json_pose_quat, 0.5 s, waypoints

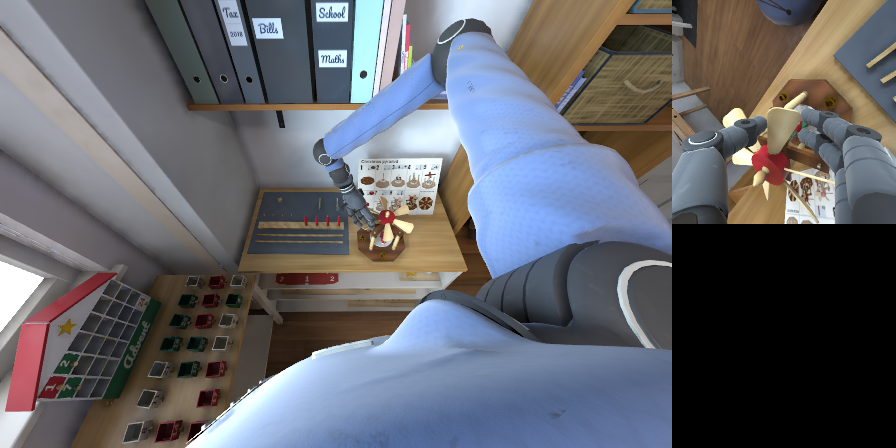R 602 -379 201, -43 -31 -85, 85 18 -49, 42, tips 0 -33 176, 15 31 178, -15 32 178. Base. Head -23 53. Camera 127 -36 971, 55 -23 -80, -39 -92 0
{"arm": {"position": [0.602, -0.379, 0.201], "rotation": [0.081, -0.584, -0.764, 0.262], "gripper": 0.042, "thumb": [0.000, -0.033, 0.176], "index": [0.015, 0.031, 0.178], "middle": [-0.015, 0.032, 0.178]}, "base": [0.000, 0.000, 0.000], "head": [-0.403, 0.926]}

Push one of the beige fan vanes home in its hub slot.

{"arm": {"rotation": [0.083, -0.587, -0.762, 0.260], "gripper": 0.040, "thumb": [0.000, -0.034, 0.176], "index": [0.015, 0.032, 0.178], "middle": [-0.015, 0.024, 0.178]}, "head": [-0.401, 0.925]}
